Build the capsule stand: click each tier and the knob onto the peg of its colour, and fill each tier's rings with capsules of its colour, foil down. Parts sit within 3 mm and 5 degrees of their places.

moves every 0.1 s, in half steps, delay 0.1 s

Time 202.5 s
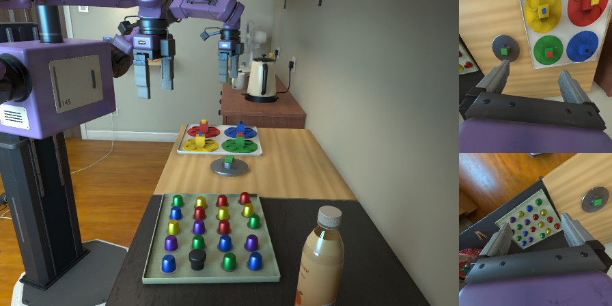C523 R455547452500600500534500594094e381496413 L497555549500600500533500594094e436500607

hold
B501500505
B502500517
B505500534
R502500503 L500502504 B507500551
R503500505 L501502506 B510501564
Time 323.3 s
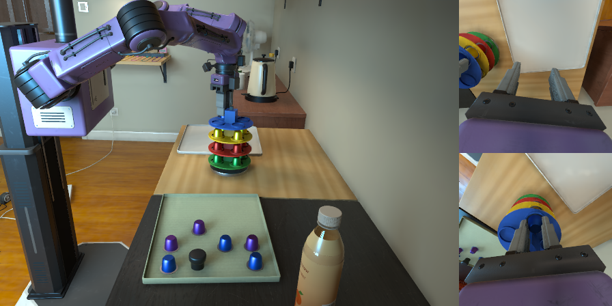C523 R495579524500600500556500583026e448510455 L500567568500600500527500596055e428506612

R499502498500498500516
hold
hold
R500500500
R500494500
R500472500
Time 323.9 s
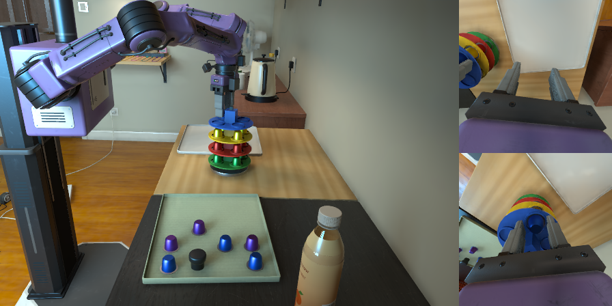C523 R494579523500600500555500583042e448510455 L500567568500600500527500596055e428506612

R500446496
R500424469
R501418439
R503434400
R504462371500498500500
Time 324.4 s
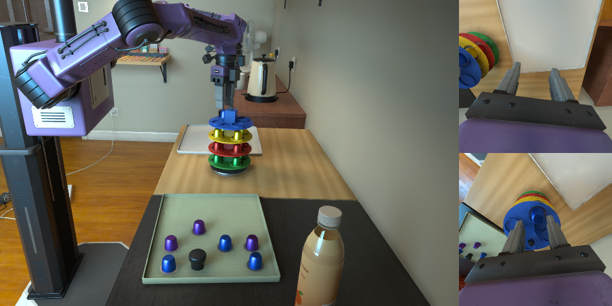C523 R495570521500600500555500584042e446506453 L500567569500600500527500596055e428506612

R506492354500496500500e461488393
R504514348500494500500
R503528349498494501500
R503536349498492501500
R502544352
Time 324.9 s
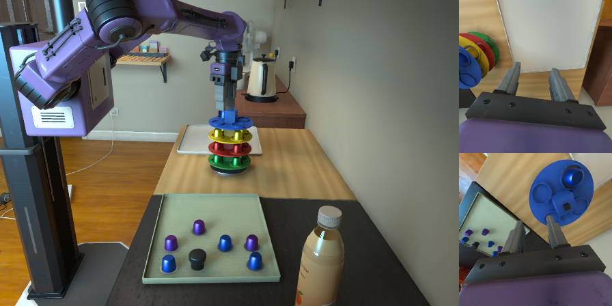C523 R496567495501600501553499585042e439504433 L500567568500600500527500596055e428506612

R504548351498492501500
R503552354
R503554354500492500500
R504558355500492500500
R504560355500492500500
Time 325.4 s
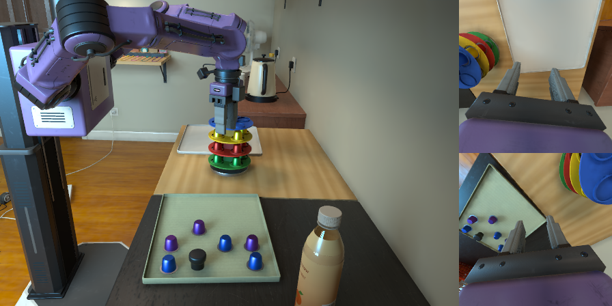C523 R497576468500600500549500587042e431510416 L500567568500600500527500596055e428506612

R503564358498492501500
R504566360498494501500
R503570361498494501500
R504572362498494501500
R502576363498494501500
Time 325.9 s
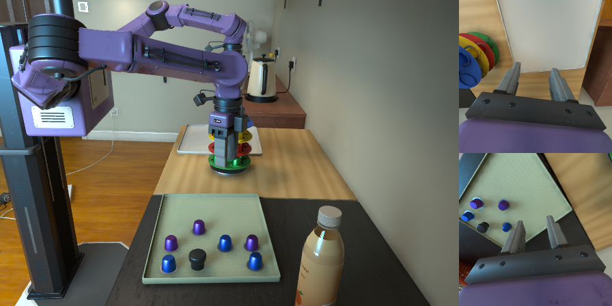C523 R498588441500600501545499589042e424518404 L500567568500600500527500596055e428506612

R502580368500494500500
R503584372500494500500
R503586384499494498500
R502582406
R501572432497496499500
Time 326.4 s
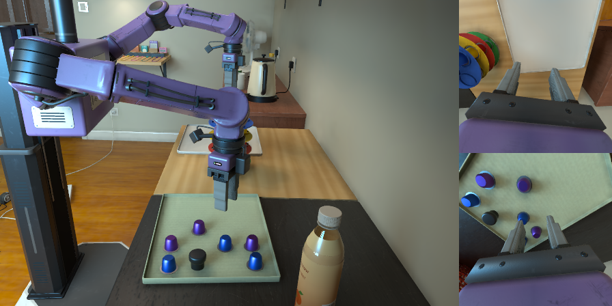C523 R499603417500600501541499591042e419526398 L500567568500600500527500596055e428506612

R500548461
R500528481
hold
hold
hold
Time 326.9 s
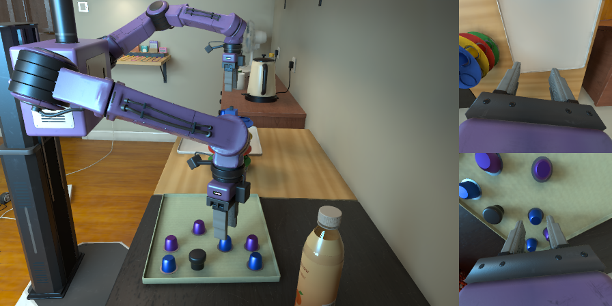C523 R499612408500600500540500592042e420530397 L500567568500600500527500596055e428506612

hold
R500516500
R500532500
R500544500
R500544500
R500530500
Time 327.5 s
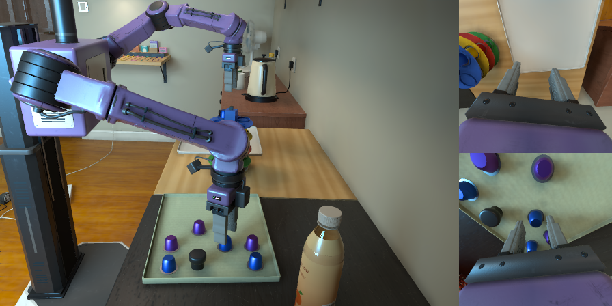C523 R499616408500600500540500592042e421531398 L500567568500600500527500596055e428506612

hold
hold
hold
hold
R500502500500500500482
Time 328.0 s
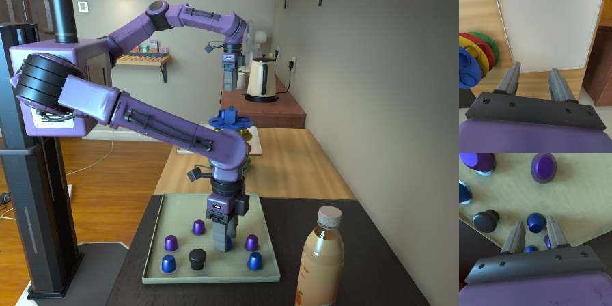C523 R499619408500600500540500592042e422532398 L500567568500600500527500596055e428506612

hold
hold
hold
R501490509
R504470526
R505446551
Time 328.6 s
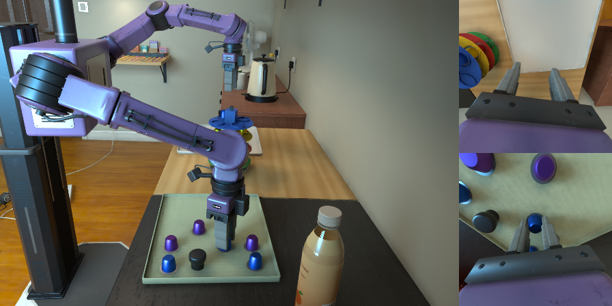C523 R499619408500600500540500592026e422532398 L500567568500600500527500596055e428506612

R509428581
R510418606500496500500
R512416621500492500500
R513418627500488500500
R514420632501486502500
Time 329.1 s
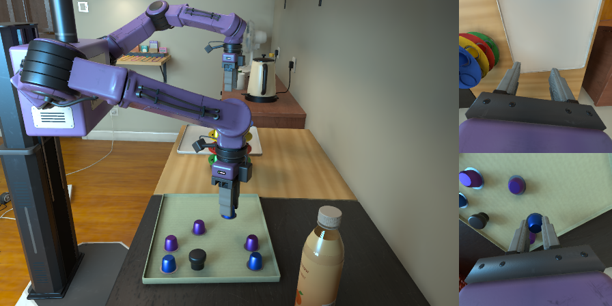C523 R501606424500600499538500593026e423526400 L500567568500600500527500596055e428506612

R512422633501484502500
R514422636503482501500
R512426637502482499500
R513428639502482499500
R513430639500482500500
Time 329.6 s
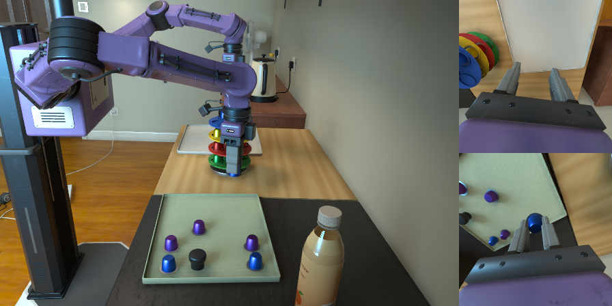C523 R503591449500600500528500596026e430518409 L500567568500600500527500596055e428506612

R513432639500480500500
R514432641500480500500
R514434641500480500500
R515436642502482499500
R514440643503482501500
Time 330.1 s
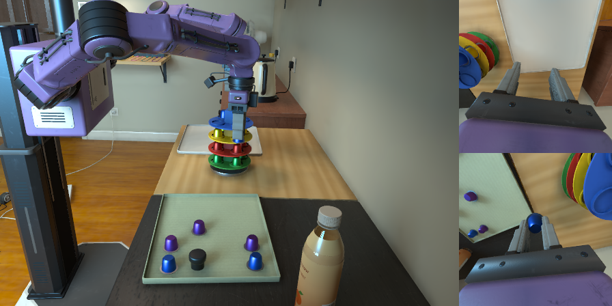C523 R506579475500600499516501599026e438511424 L500567568500600500527500596055e428506612

R515442645503482501500
R515446645500482500500
R515450645500482500500
R515460645500482500500
R511476631502486499500
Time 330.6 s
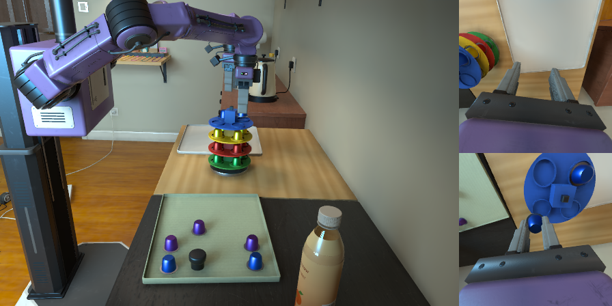C523 R509568502500600500504500600026e445508445 L500567568500600500527500596055e428506612

R508498607502488499500
R507512573
hold
hold
hold
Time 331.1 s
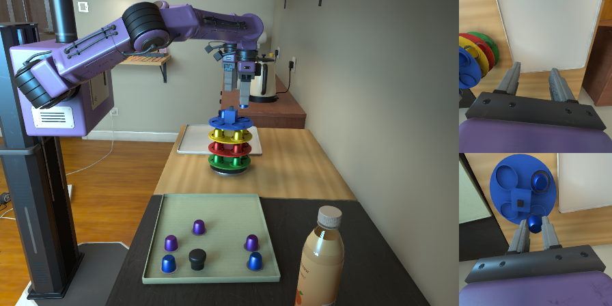C523 R510568519500600500498500600026e448511462 L500567569500600500527500596055e428506612

hold
hold
R500522500
R500544500
R500558500
R500556500
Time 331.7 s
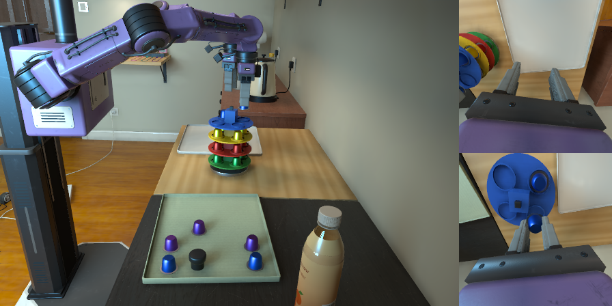C523 R510570519500600500498500600026e449512462 L500567568500600500527500596055e428506612

R500544500
R498534501
hold
R500512500
hold
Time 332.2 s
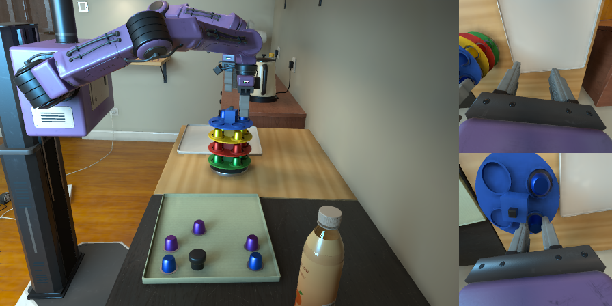C523 R510578519500600500498500600026e451515461 L500567568500600500527500596055e428506612

hold
hold
R500502500500500500516
hold
R500500500
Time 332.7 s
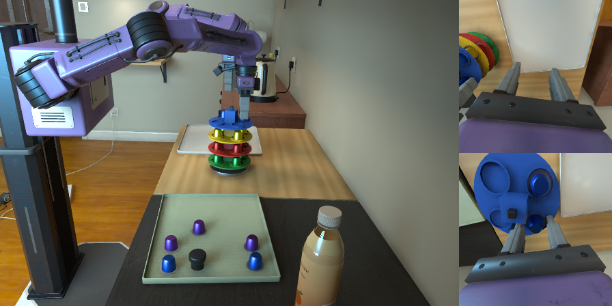C523 R510579519500600500498500600042e451516461 L500567568500600500527500596055e428506612

hold
R499484498
R499458498
R501438478
R500432442e478458464
R501448401500504500500
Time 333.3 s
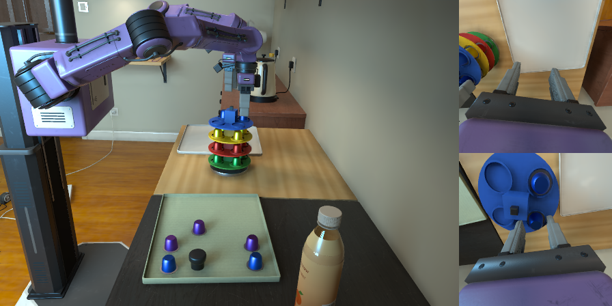C523 R510575519500600500498500600042e450514460 L500567568500600500527500596055e428506612

R502476368500510500500
R505502353500518500500
R503522346500522500500
R503534346500524500500
R502540347498526501500
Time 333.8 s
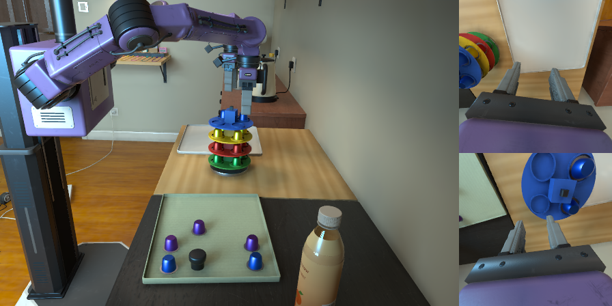C523 R511570497501600501505499600042e446509444 L500567568500600500527500596055e428506612

R503546349498528501500
R503548349498528501500
R504552351501530502500
R504554351500530500500
R504556351500530500500
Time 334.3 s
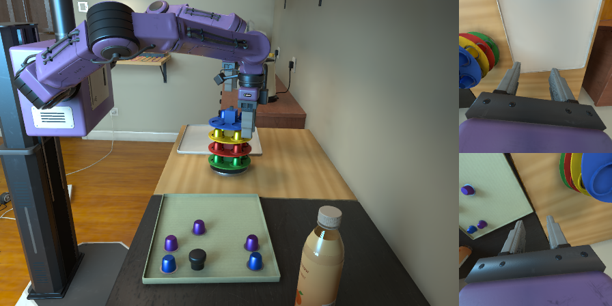C523 R512578469500600500522500598042e440512426 L500567568500600500527500596055e428506612

R504558351498530501500
R504558351498530501500
R503560354498530501500
R503562354500530500500
R503562354500530500500
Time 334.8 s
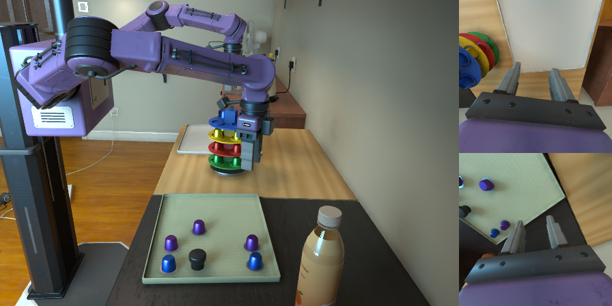C523 R513589441500600500541500591042e435519414 L500567568500600500527500596055e428506612

R503564354500528500500
R501566355500528500500
R503568358497526499500
R503568361497526499500
R502566375497524499500
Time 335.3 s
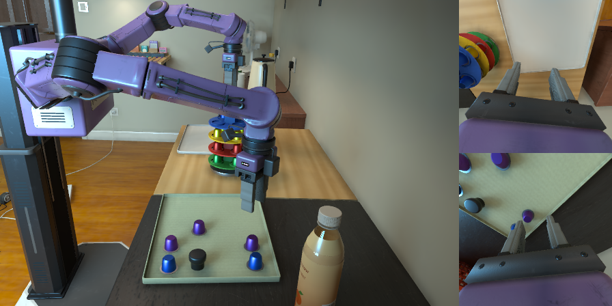C523 R514601414500600501557499582042e432527408 L500567568500600500527500596055e428506612

R501558397499518498500
R502544429499512498500
R501526460
hold
hold
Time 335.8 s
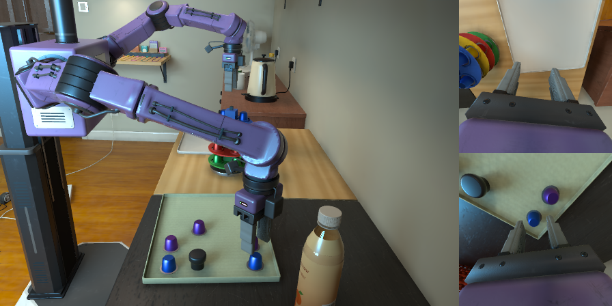C523 R514611395500600500566500575042e434534407 L500567568500600500527500596055e428506612

hold
hold
R501518497
R501534497
R502546496
R501544497
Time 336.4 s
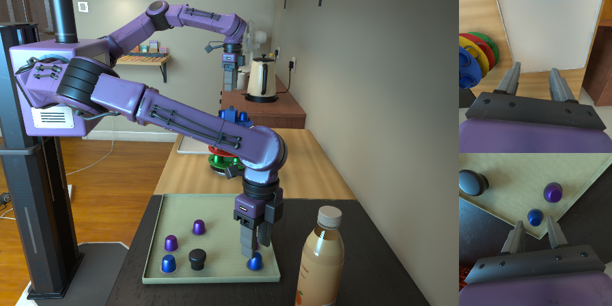C523 R514613394501600500566500575042e435535407 L500567568500600500527500596055e428506612

R502532499
R500518500500500500500
R500508500
hold
hold
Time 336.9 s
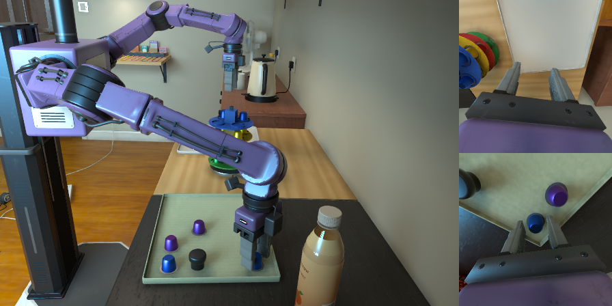C523 R515619394500600500566500575042e436538408 L500567568500600500527500596055e428506612

hold
R500498500500500500482
hold
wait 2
R498496501
R498474508
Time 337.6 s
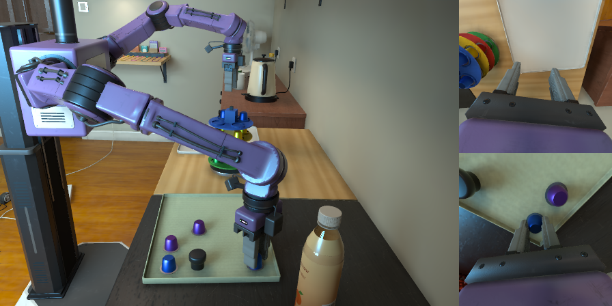C523 R515619394500600500566500575026e436538408 L500567568500600500527500596055e428506612

R496446521
R491418547500498500500
R484402575500496500500
R476400600500490500500
R472404617500482500500
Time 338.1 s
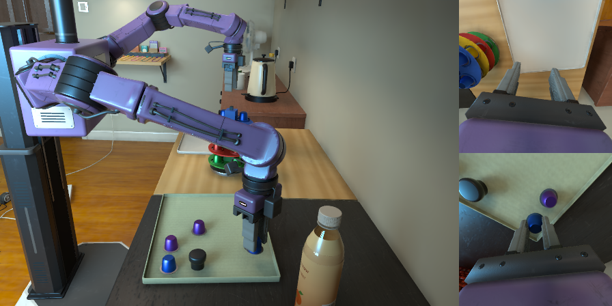C523 R514610399500600500565500576026e433532406 L500567568500600500527500596055e428506612

R470412630501476502500e474440499
R469418635501470502500
R468426641501468502500
R468430645501466502500
R466436646501466502500
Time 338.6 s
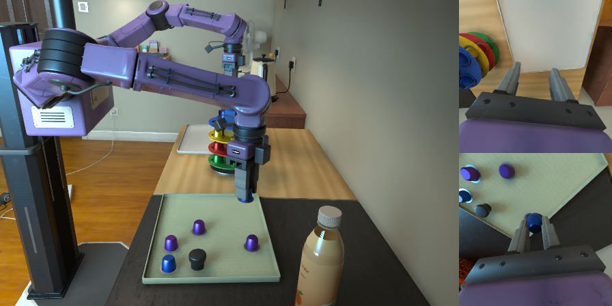C523 R509593422501600500554500584026e428522405 L500567568500600500527500596055e428506612

R467438648500466500500
R467442648500466500500
R467444651500464500500
R467448651501464502500
R467450651501464502500
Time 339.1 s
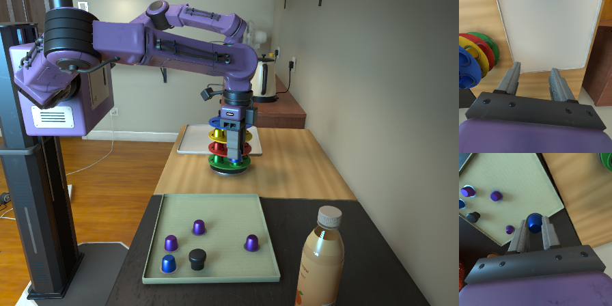C523 R503582449501600500534500594026e429514411 L500567568500600500527500596055e428506612

R467454651501466502500
R465456652501466502500
R465458652500466500500
R466460653500468500500
R467464651500468500500
